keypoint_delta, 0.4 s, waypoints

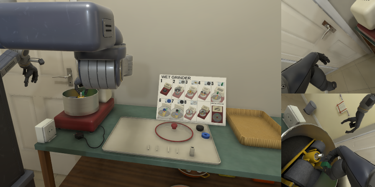R -353 367 1071, -5 95 32, -100 -3 -6, 9, tips 13 31 124, 25 55 125, 7 56 125, -10 42 56, -22 41 51. L -658 301 1060, -27 96 0, 4 1 -100, 67, tips 15 -6 125, 24 -88 126, 7 -88 126, -10 -40 66, -21 -39 60. Base. Camera 542, 0 32 95, 100 -1 0

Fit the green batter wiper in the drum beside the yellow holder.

R502524498494501495512502496t507542478i494480490m497479488r500499501l500500500 L500502504500500494500501503t500500500i500500500m500500500r500500500l500500500 B500500500
